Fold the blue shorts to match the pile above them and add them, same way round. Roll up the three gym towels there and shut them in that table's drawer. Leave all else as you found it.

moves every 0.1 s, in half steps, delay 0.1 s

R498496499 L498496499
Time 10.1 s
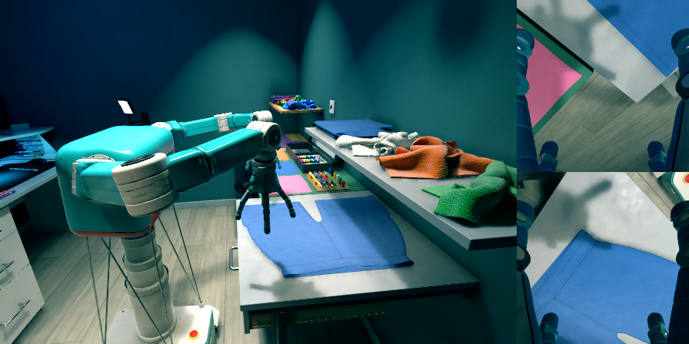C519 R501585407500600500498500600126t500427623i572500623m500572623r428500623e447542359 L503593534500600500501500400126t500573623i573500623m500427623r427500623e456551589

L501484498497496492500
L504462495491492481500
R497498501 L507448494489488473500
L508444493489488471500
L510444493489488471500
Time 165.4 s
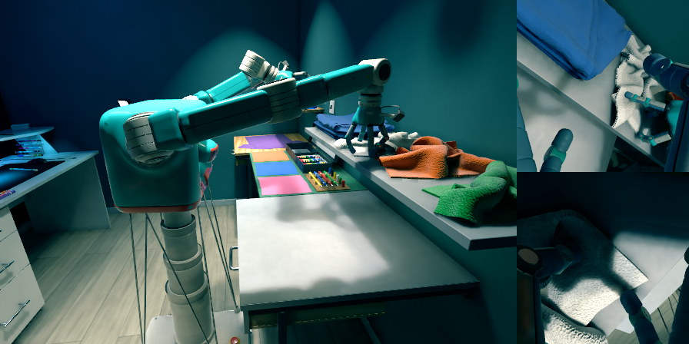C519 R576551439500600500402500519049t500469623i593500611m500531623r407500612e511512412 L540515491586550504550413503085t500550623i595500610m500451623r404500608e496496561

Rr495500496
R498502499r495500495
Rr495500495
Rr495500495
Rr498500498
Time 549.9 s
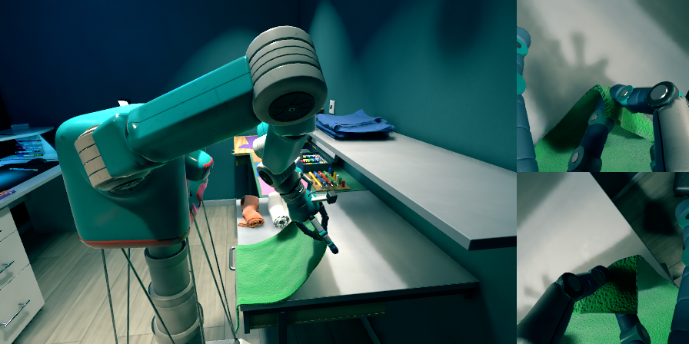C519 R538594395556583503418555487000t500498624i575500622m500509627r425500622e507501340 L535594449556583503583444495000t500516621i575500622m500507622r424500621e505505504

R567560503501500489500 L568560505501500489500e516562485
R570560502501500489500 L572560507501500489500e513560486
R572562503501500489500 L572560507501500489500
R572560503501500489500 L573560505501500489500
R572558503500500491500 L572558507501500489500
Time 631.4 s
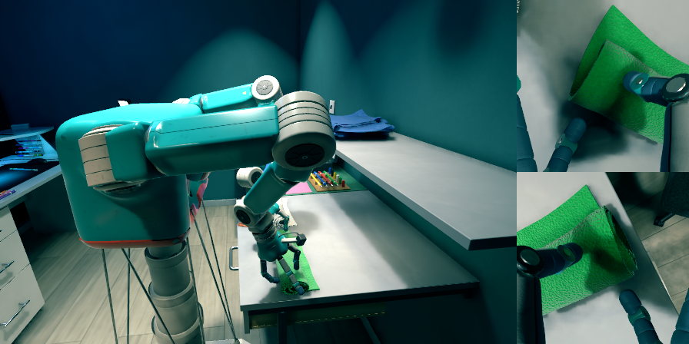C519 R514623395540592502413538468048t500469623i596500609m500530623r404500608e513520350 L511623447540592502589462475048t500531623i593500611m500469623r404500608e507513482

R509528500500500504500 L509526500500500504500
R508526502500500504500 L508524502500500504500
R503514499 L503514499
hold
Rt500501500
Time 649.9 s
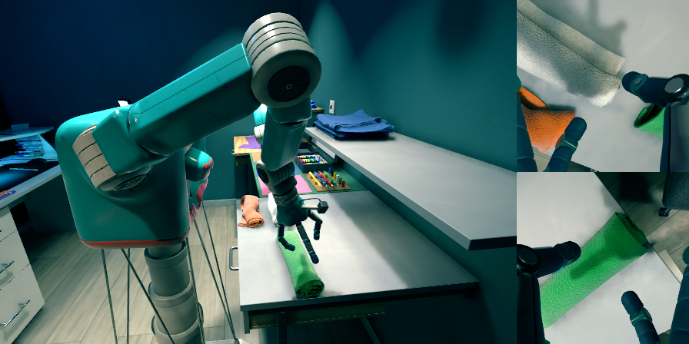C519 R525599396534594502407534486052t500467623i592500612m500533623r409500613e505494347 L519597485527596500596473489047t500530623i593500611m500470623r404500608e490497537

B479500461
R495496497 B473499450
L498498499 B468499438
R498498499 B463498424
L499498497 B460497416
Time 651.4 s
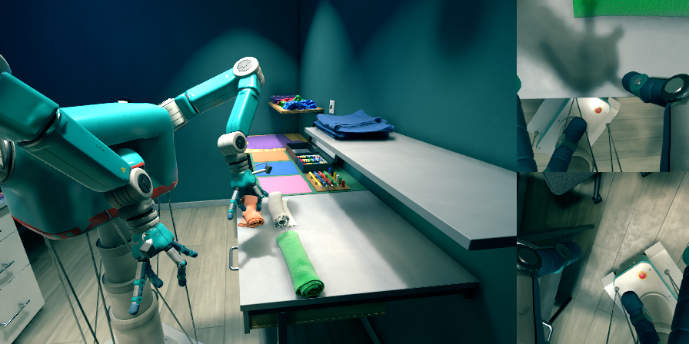C519 R447598363530594483414534538052t500467623i592500612m500533623r409500613e405494332 L490597442524596486576473441047t500530623i593500611m500470623r404500608e492497500

R503500499500498500500 L503500499 B495484498
R502496505 L501498507 B488484517
B480485524
L492494503 B474488525
R498498499 B469490533
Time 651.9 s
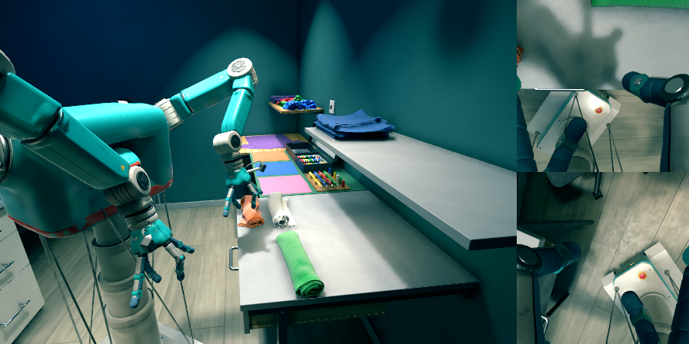C519 R446598369531594485412534532052t500467623i592500612m500533623r409500613e405494336 L484598451524596487579473445047t500530623i593500611m500470623r404500608e482497509

B466491542
L500498504 B462494548
B460497551
R498498499 B460499559
B462501565
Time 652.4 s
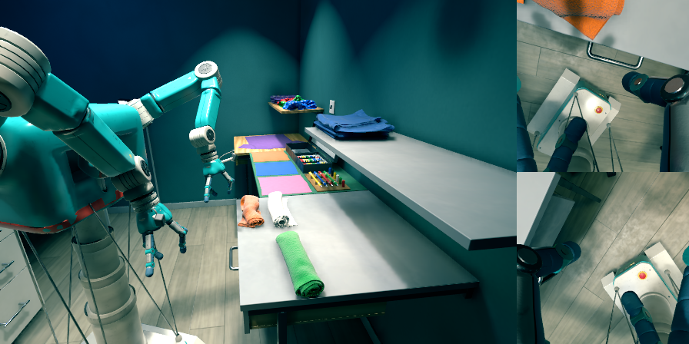C519 R440598392533594492407534513052t500467623i592500612m500533623r409500613e408494350 L460597479526596493589473463047t500530623i593500611m500470623r404500608e446497537

B464502567
R500498500 L500498500 B467503567
B471505564
B476506558
B483507552
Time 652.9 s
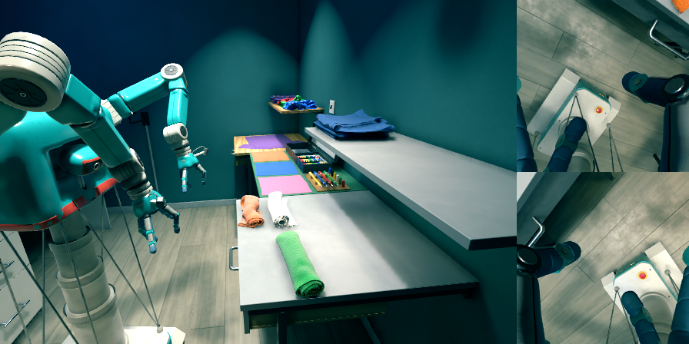C519 R430598412534594499406534494052t500467623i592500612m500533623r409500613e407494365 L432597502528596498594472481047t500530623i593500611m500470623r404500608e408497555

B489508542
hold
hold
R500498496 L502498496
R497496496
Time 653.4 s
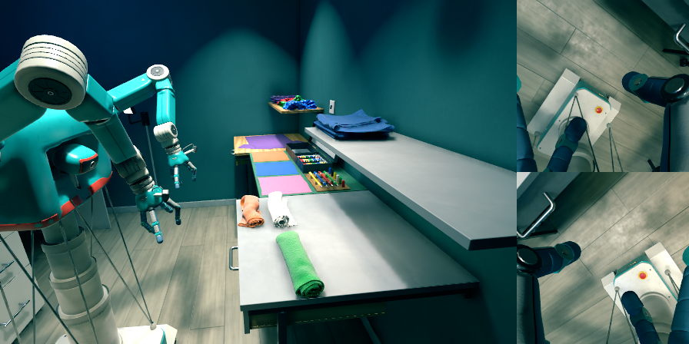C519 R430599421534594502407534485052t500467623i592500612m500533623r409500613e410494372 L422598511527596501596473491047t500530623i593500611m500470623r404500608e392497562

hold
hold
hold
hold
hold
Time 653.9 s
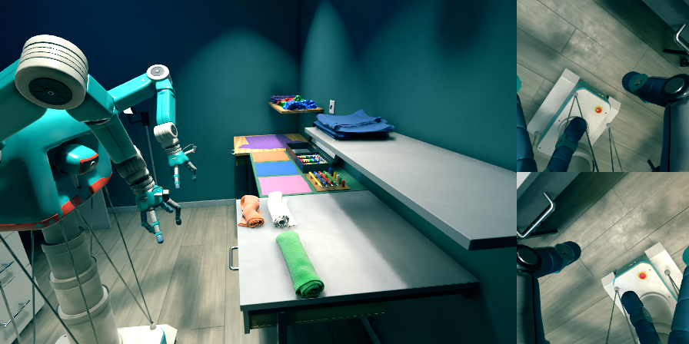C519 R430599421534594502407534485052t500467623i592500612m500533623r409500613e410494372 L422597511527596501596473491047t500530623i593500611m500470623r404500608e392497561

R508520515502498490500t500505500m500494500r495500495 B500500500
R520542533503498479500
R525550540505498476500t500501500m500498500
R525550540506496474500t500508497i503500497m500488496r497500497
R522548539506496474500t500501500i504500496m500498500r496500496
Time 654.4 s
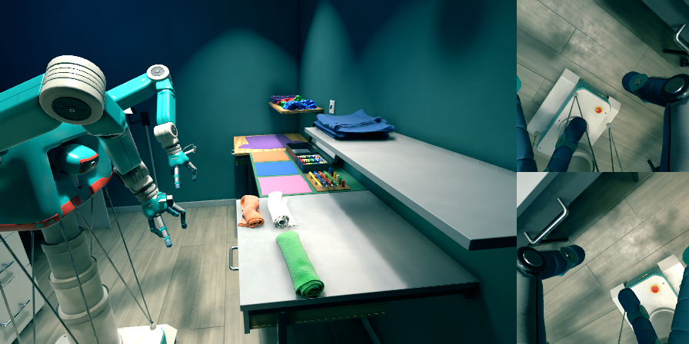C519 R434606427545589504412545484044t500471623i592500612m500528624r408500612e415504378 L422598511527596501596473491047t500530623i593500611m500470623r404500608e392497561

R521550541507496475500t500507498i503500497m500490497r497500497
R523550540507496475500t500498501i502500498m500503501r498500498
R524552538506498474500m500504501
R528558540506498474500r498500498
R531564543506498474500
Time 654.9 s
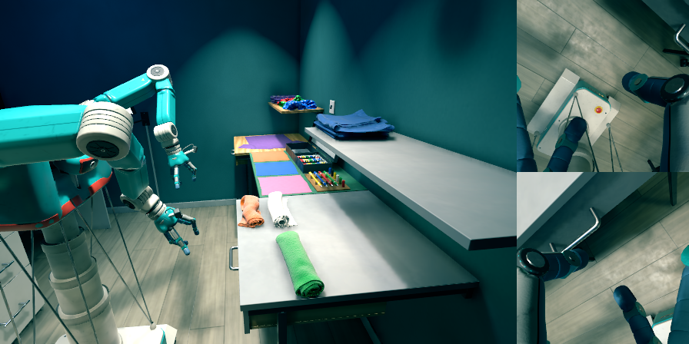C519 R441621438565575511426566485036t500474623i591500613m500524622r409500613e419525388 L422597510527596501596473491047t500530623i593500611m500470623r404500608e392497561

R531568543507498475500r496500497
R532568541507500475500
R532568541507500475500
R532568544507498475500r497500497
R534570545508498473500r497500497e450616527
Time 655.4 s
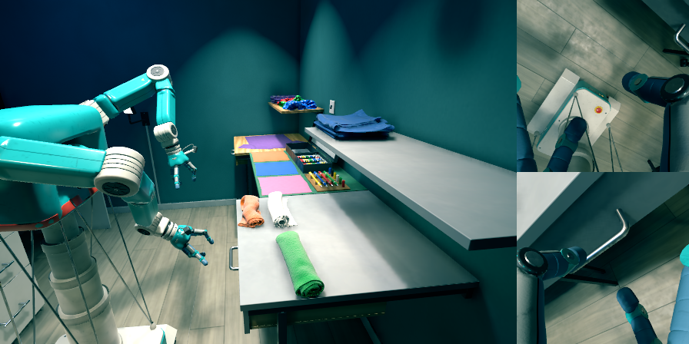C519 R451639449581557515444582489040t500473623i590500614m500527623r407500611e415551399 L422597511527596501596473491047t500530623i593500611m500470623r404500608e392497561

R530564540507500475500r497500497e439618518
R517538521502500486500e456574508
hold
R500498500
hold
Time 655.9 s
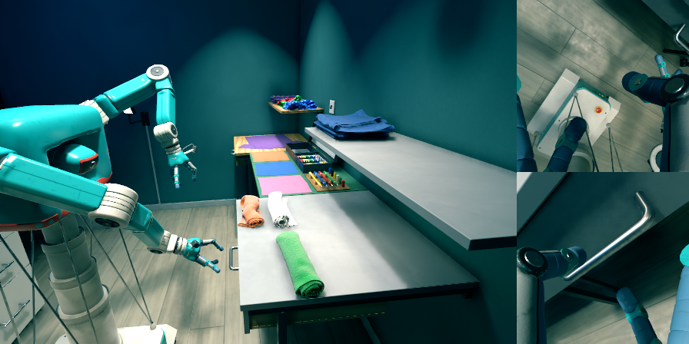C519 R458652457589542518459591492040t500473623i590500614m500527623r407500611e404573403 L422597511527596501596473491047t500530623i593500611m500470623r404500608e392497561

R503500499
R514506498501500503500
R525512494500500504500
R532516493499500506500
R532518493498500508500
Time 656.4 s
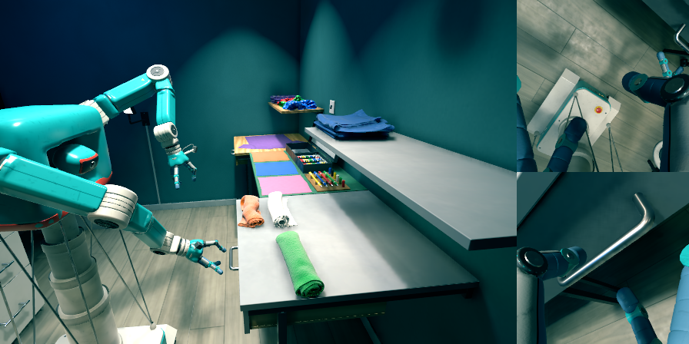C519 R461654457588544518457590492040t500473623i590500614m500527623r407500611e403574403 L422597511527596501596473491047t500530623i593500611m500470623r404500608e392497561

R528514497
R524510505
R522510506
R521508503
R510504502
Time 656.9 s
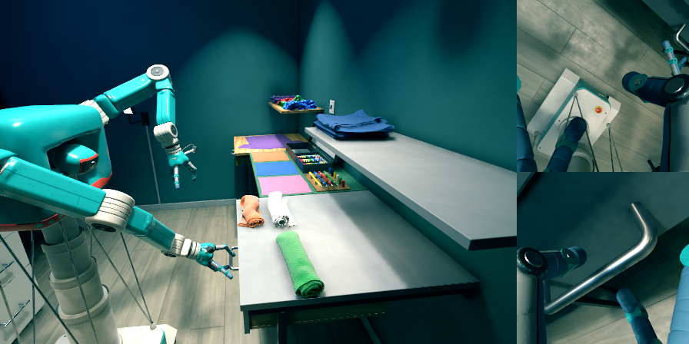C519 R469659457587547517454588491040t500473623i590500614m500527623r407500611e399578407 L422597511527596501596473491047t500530623i593500611m500470623r404500608e392497561

hold
R500498500
hold
hold
Rt500504500i506500495m500496500r497500497
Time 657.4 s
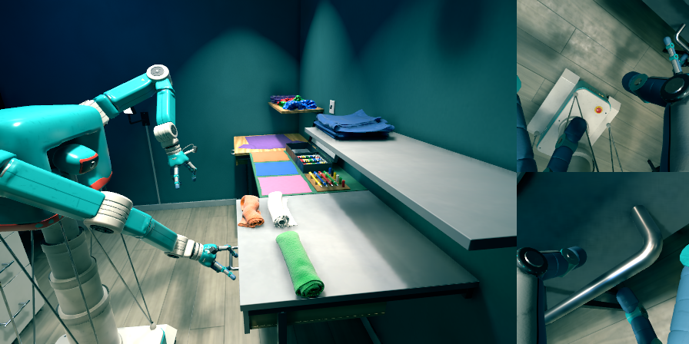C519 R470660457587547518454588491040t500473623i590500614m500527623r407500611e397580408 L422597511527596501596473491047t500530623i593500611m500470623r404500608e392497561

R498496499m500495500
Rt500505500m500495500
Rt500504500m500495500
Rt500504500m500495500
Rt500504500m500495500
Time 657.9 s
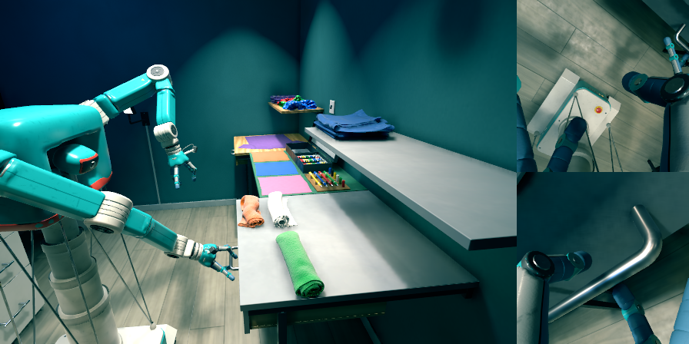C519 R470660457587547518454588491028t500479623i596500609m500521623r407500611e397580408 L422597511527596501596473491047t500530623i593500611m500470623r404500608e392497561

Rt500504500m500495500
Rt500504500m500495500
Rt500504500m500495500
Rt500505500m500495500
Rt500505500m500494500
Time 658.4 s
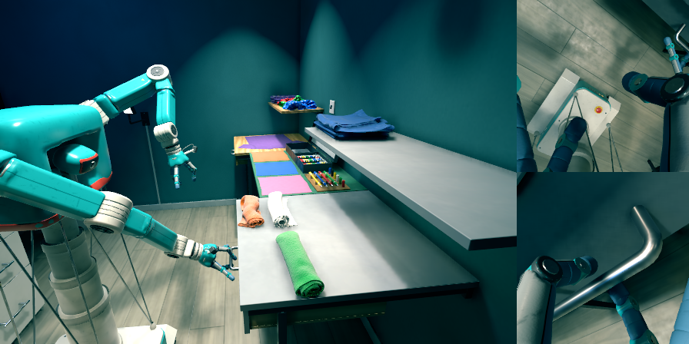C519 R470659457587547518454588491015t500485623i596500609m500514623r407500611e397580408 L422597511527596501596473491047t500530623i593500611m500470623r404500608e392497561

Rt500505500m500494500
Rt500505500m500494499
Rt500499500m500494500
Rt500501499m500498499
Rt500509495i499500501m500489493r498500498
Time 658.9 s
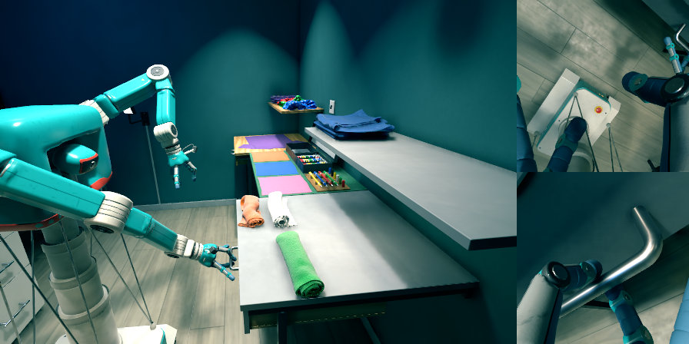C519 R470659457587547518454588491004t500489624i596500609m500506624r407500611e397580408 L422597511527596501596473491047t500530623i593500611m500470623r404500608e392497561

Rt500519488i497500503m500477481r501500500
Rt500526481i495500504m500468469r502500502
Rt500525480i493500505m500468467r504500503
Rt500521483i495500504m500470469r503500502
Rt500521482i494500504r504500502
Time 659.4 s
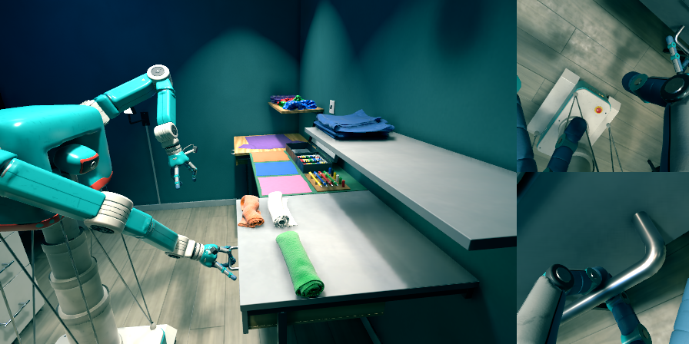C519 R471660457587547517454588491000t500496620i590500614m500501619r411500615e397580408 L422598511527596501596473491047t500530623i593500611m500470623r404500608e392497561

Ri494500504r504500503
Rt500504498i506500495m500494497r492500494
Rt500514490i505500497m500480484r496500497
Rt500523480i499500500m500470469r498500499
Rt500524480i494500504m500469468r503500502
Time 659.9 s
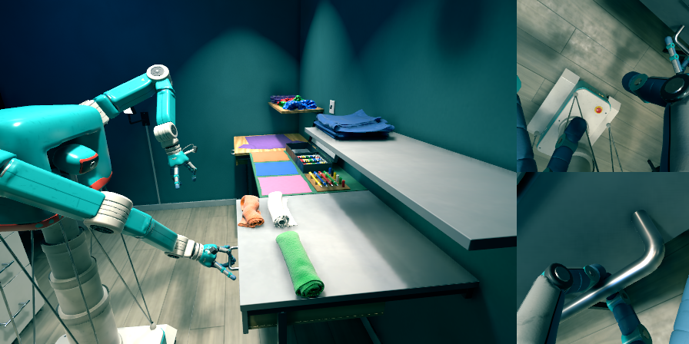C519 R471660457587547517454588491000t500494622i591500613m500502621r409500613e397580408 L422597511527596501596473491047t500530623i593500611m500470623r404500608e392497561

Rr505500504
R493496501i494500503
R488496501i494500503r502500501
R482496500i494500503
R475496502i495500503
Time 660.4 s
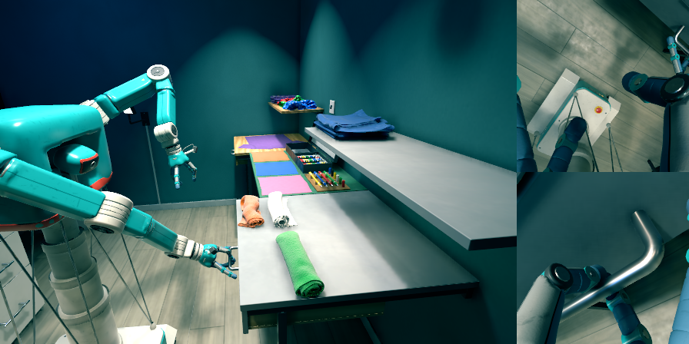C519 R470660457587547517454588491000t500495621i581500619m500502620r414500617e397580408 L422598511527596501596473491047t500530623i593500611m500470623r404500608e392497561

R469496501i496500502r504500502
R462496500i497500502r505500503
R458496500i498500501r506500503
R456496499r506500503
R453496500
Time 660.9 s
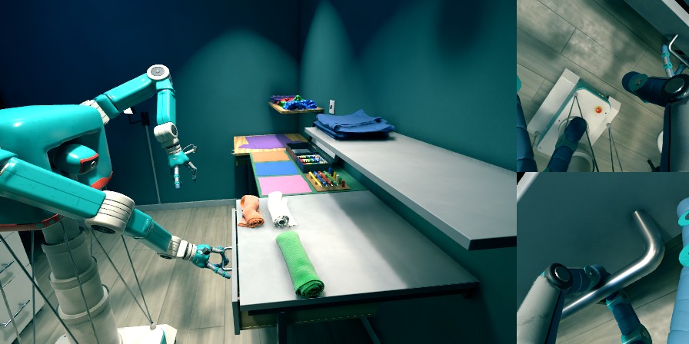C519 R464660456587547517454588491000t500494621i576500622m500501620r416500618e399579405 L422598511527596501596473491047t500530623i593500611m500470623r404500608e392497561

R452496499r506500503
R452494499
R452494499
R453494500
R451494501
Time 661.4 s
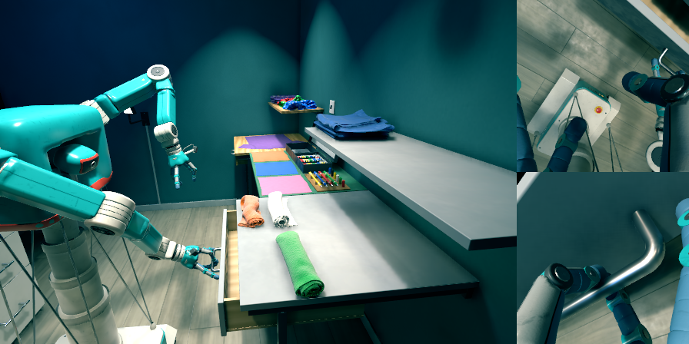C519 R454660456587547517454588491000t500495621i576500622m500502620r417500618e401578402 L422598511527596501596473491047t500530623i593500611m500470623r404500608e392497561

R451494501
R451494501
R451494501r506500503
R451494501
R450494503
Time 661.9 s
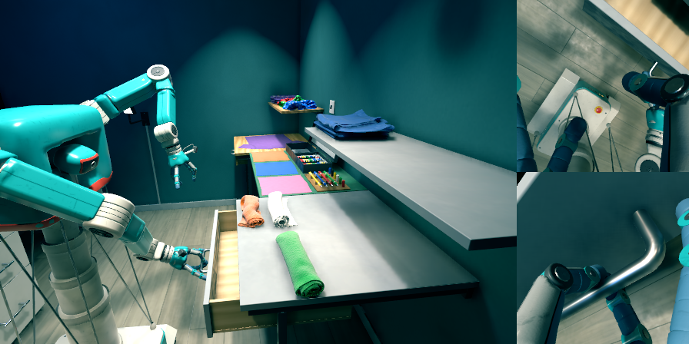C519 R444660455587547517454588491000t500495621i576500622m500502620r417500618e401578401 L422598511527596501596473491047t500530623i593500611m500470623r404500608e392497561

R453494502
R454494503
R459494503
R463494503
R471494504
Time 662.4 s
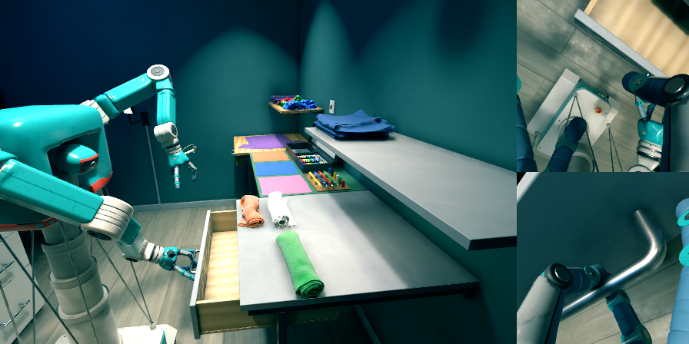C519 R435660454587547517454588490000t500495621i576500622m500502620r417500618e400580400 L422597511527596501596473491047t500530623i593500611m500470623r404500608e392497561

hold
hold
hold
R487494505
R482494505
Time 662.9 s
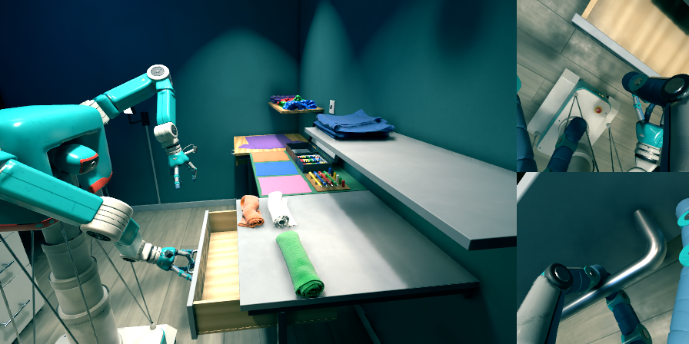C519 R434660454587547517454588491000t500495621i576500622m500502620r417500618e400580400 L422597510527596501596473491047t500530623i593500611m500470623r404500608e392497561

R476494504
R473494505
R473494505
R476494504
R476494504
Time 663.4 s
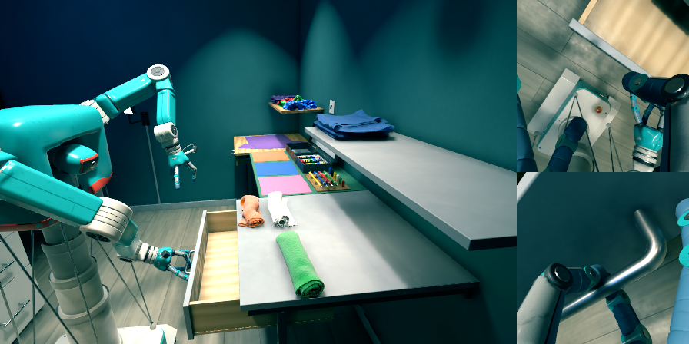C519 R431660454587547517454588491000t500495621i576500622m500502620r417500618e400581400 L422597510527596501596473491047t500530623i593500611m500470623r404500608e392497561

R476494504
R476492504
R475492506
R476494504
R476494504
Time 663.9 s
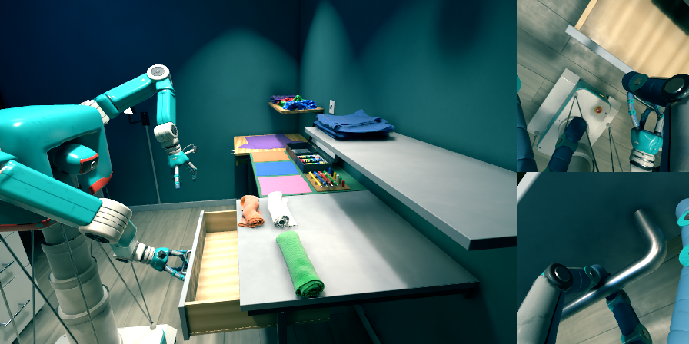C519 R428660454587547517454588490000t500495621i576500622m500502620r417500618e399581399 L422598510527596501596473491047t500530623i593500611m500470623r404500608e392497561

R475492506
R473492505
R473494505
R475494506
R476492504
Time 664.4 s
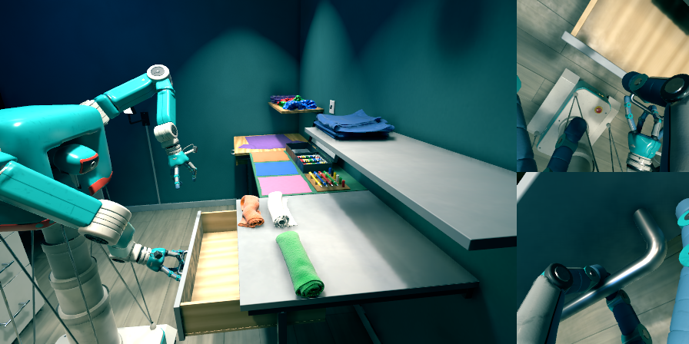C519 R425660454587547517454588490000t500495621i576500622m500502620r418500618e399582399 L422597510527596501596473491047t500530623i593500611m500470623r404500608e392497561

R476492504
R475492506
R475492506
R475492506
R475492506
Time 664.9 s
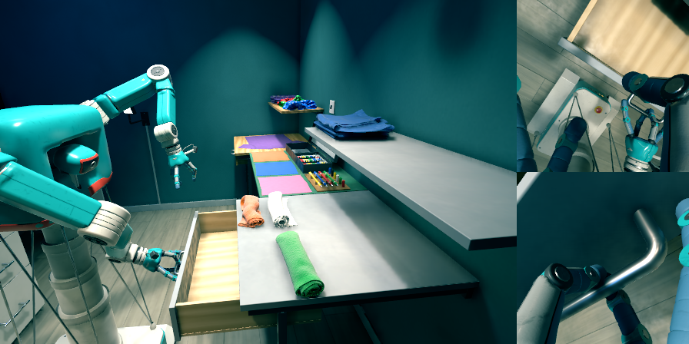C519 R422660453587547517454588490000t500495621i576500622m500502620r418500618e398583399 L422597510527596501596473491047t500530623i593500611m500470623r404500608e392497561

R475492506
R473492505
R473492505
R475492506
R475492506
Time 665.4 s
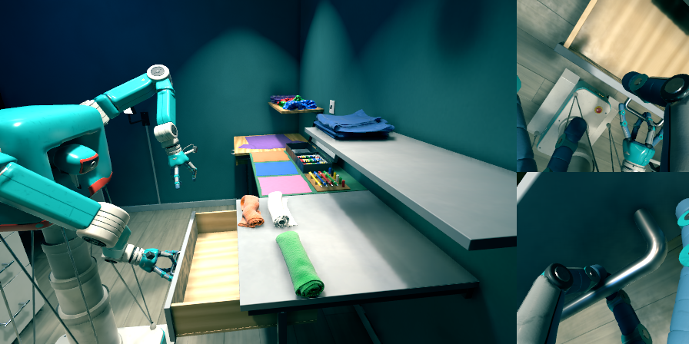C519 R419660453587547517454588490000t500495621i576500622m500502620r418500618e397584399 L422597510527596501596473491047t500530623i593500611m500470623r404500608e392497561

R475492506
R475492506
R475492506
R475492506
R475492506
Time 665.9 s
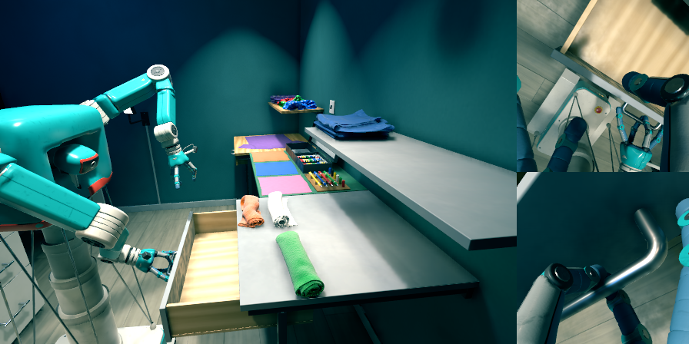C519 R416660453587547517454588490000t500495621i576500622m500502620r418500618e396585400 L422597510527596501596473491047t500530623i593500611m500470623r404500608e392497561

R475492506
R475492506
R475492506
R475492506
R473492505
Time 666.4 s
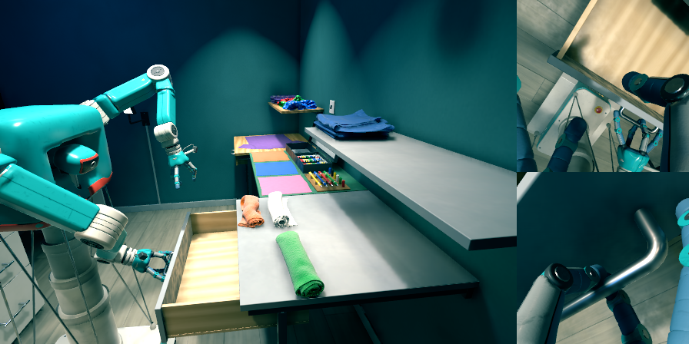C519 R413660453587547517454588490000t500495621i576500622m500502620r418500618e395586400 L422598510527596501596473491047t500530623i593500611m500470623r404500608e392497561

R473492505
R475492506
R477492507
R475492506
R475492506
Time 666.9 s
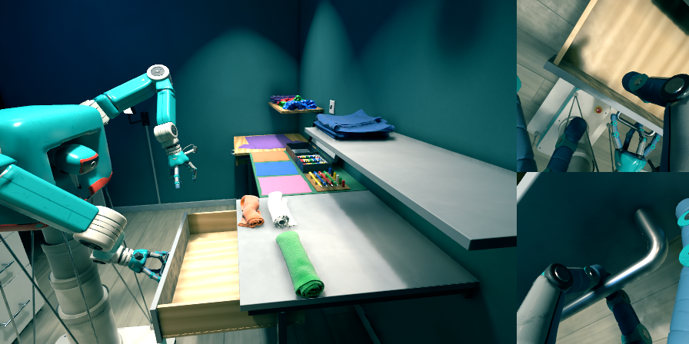C519 R410660452587547517454588490000t500495621i576500622m500502620r418500618e394587400 L422597510527596501596473491047t500530623i593500611m500470623r404500608e392497561

R475492506
R475492506
R473492505
R477492507
hold
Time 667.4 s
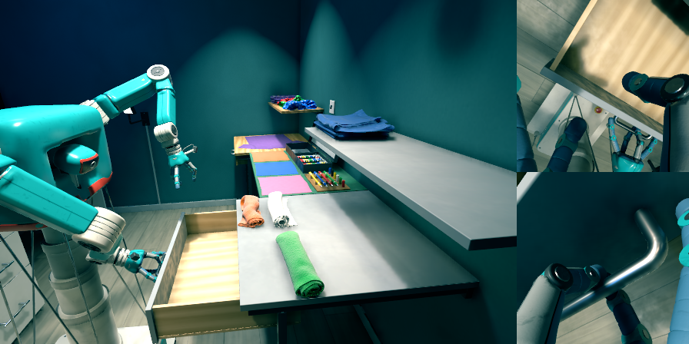C519 R406660452587547517454588490000t500495621i576500622m500502620r418500618e393588400 L422598510527596501596473491047t500530623i593500611m500470623r404500608e392497561

hold
R497496501500500500500
hold
hold
hold
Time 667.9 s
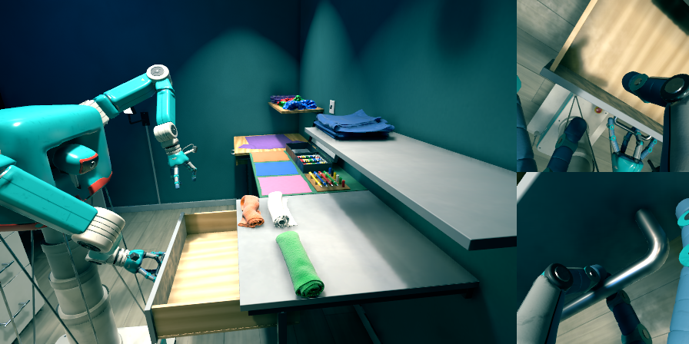C519 R406660452587547517454588490000t500495621i576500622m500502620r418500618e393588400 L422597511527596501596473491047t500530623i593500611m500470623r404500608e392497561

R496496500
R498498499500500500500
Rt500523481m500470469
Rt500522480m500471469
hold
R495494502t500513489m500482484r503500502
R489492504t500500499m500500499r501500500
R484490506503502499500t500495501m500505501r500500499
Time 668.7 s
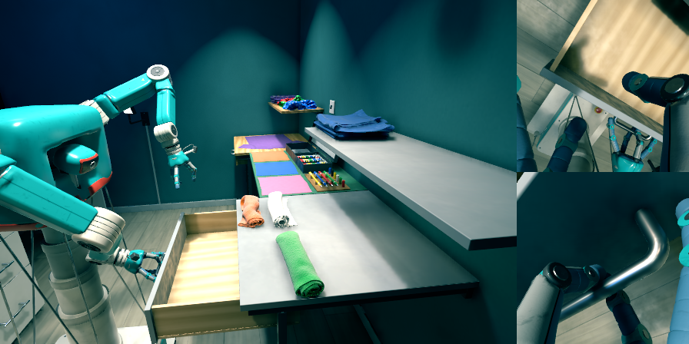C519 R406660452586547518454588489000t500494621i576500622m500501619r418500619e393588400 L422597511527596501596473491047t500530623i593500611m500470623r404500608e392497561

Rt500494500m500506500r499500500
R490494502502500501500t500495500m500504499r499500500
Rt500495500i504500498m500506499r497500499
R500496500t500486501i511500494m500516501r492500495
Ri512500493m500516502r490500493
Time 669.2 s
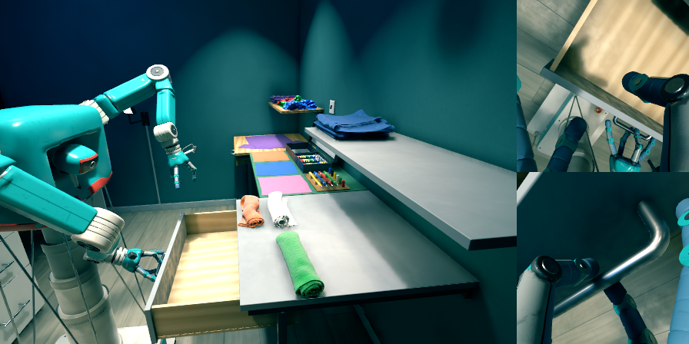C519 R404660453587547518454588491011t500486621i576500622m500510621r417500618e392588400 L422597510527596501596473491047t500530623i593500611m500470623r404500608e392497561

Rt500493501i511500493m500511502r491500493
Ri510500493m500504501r493500495
Ri508500494
R498498499t500501500i506500495r497500498
hold
